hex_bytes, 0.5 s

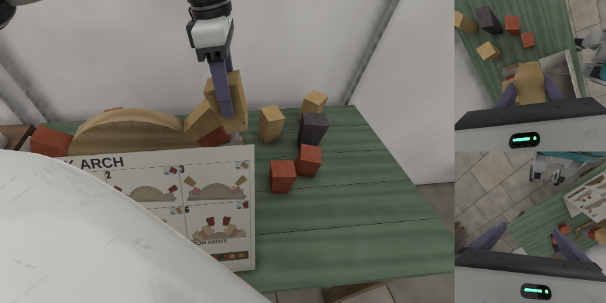R 326 131 110, 0 100 0, -82 0 57, 128. L 3 287 388, 16 99 -6, -10 -4 -99, 57. Base. Head 35 49. Camera 1367, 0 76 66, 100 0 0

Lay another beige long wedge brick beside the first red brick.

80080080080080080000023E7D265F7B190A7DCA23800800800800800
